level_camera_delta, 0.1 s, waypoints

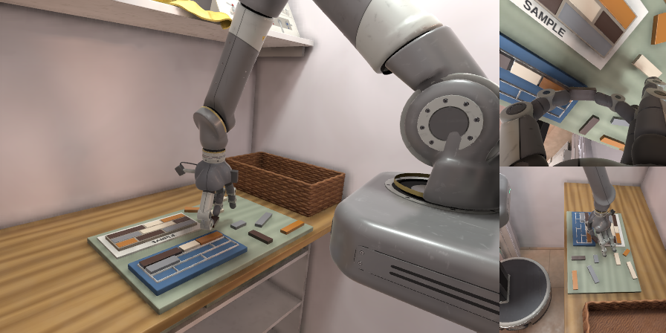R -79 374 787, 1 100 8, 19 -8 98, 39, tips 0 -33 159, 30 113 167, 0 30 161, -30 105 171. Base. Camera 441, 2 27 96, 100 -6 0

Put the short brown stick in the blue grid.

R507502484500518499485t500510496i500498502m500484493r500497501 B501500500
